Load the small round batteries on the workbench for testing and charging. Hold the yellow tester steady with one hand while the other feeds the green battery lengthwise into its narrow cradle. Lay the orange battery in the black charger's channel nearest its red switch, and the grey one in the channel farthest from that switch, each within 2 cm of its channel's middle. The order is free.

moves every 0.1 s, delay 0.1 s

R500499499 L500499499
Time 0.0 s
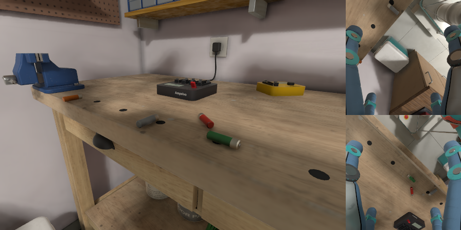C519 R533463275499600500424499565126t500427623i572500623m500572623r428500623e589424231 L474454320500600501575500434126t500573623i573500623m500427623r427500623e405419306 E541520

Li502500499r498500499
Li508500496r492500496
Li514500492r486500492
Li519500488r481500488
Li515500491r485500491
Li511500492r489500492
hold
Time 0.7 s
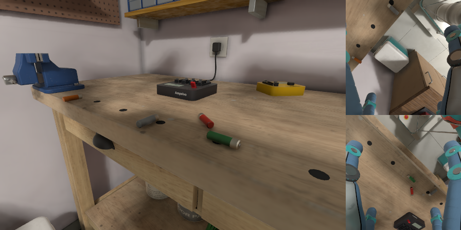C519 R533463275499600500424499565126t500427623i572500623m500572623r428500623e589424231 L474454320500600501575500434126t500573623i590500613m500427623r410500613e405419306 E541520

Li503500497r497500497
hold
R499499500 L499499500
L496499502500499499500
L493501505500497498500
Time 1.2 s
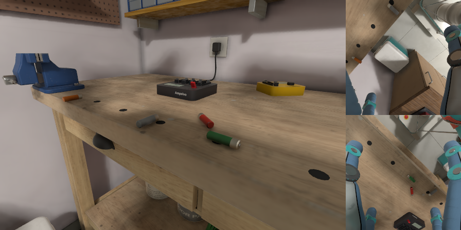C519 R533463276499600500424499565126t500427623i572500623m500572623r428500623e589424231 L474454320500600501576500435126t500573623i596500608m500427623r404500608e405419306 E541520

L489503508500495498500e489510503
L486505511499493497500e485513504
L484508513499492496500e482519508
L484513515498492496500e482525512
L485517515498492496500e483529515
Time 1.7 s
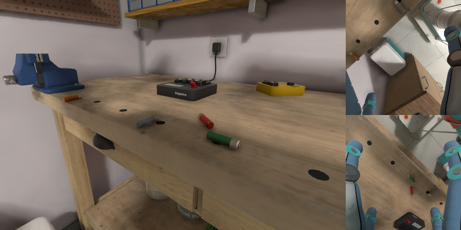C519 R533464276499600500424499565126t500427623i572500623m500572623r428500623e589424231 L467458326506600500582495444126t500573623i596500608m500427623r404500608e399426308 E541520

L489521514497492496500e485532518
L494524513496493497500e490534522
L499527511496496498500e497536526
L506529508496498499500e504535528
L514529504497500500500e511533530
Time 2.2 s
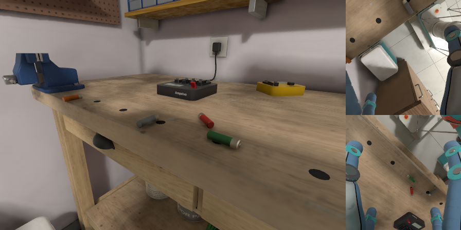C519 R533463276499600500424499565126t500427623i572500623m500572623r428500623e589424231 L465472334513599493588486454126t500573623i596500608m500427623r404500608e393447322 E541520

L519528501498501501500e518531531
L524525497499503502500e524525530
L526522493500505503500e528520528
L527519490502506503500e531515525
L526516489503506504500e532510522
